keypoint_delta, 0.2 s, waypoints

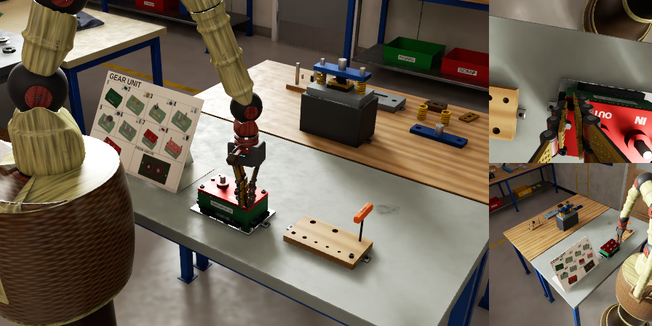R 8 883 1338, 1 100 0, -91 1 41, 9. Base. Camera 981, 0 50 87, 100 0 0

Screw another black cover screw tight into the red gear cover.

R500500500484500496514499504 B500500500
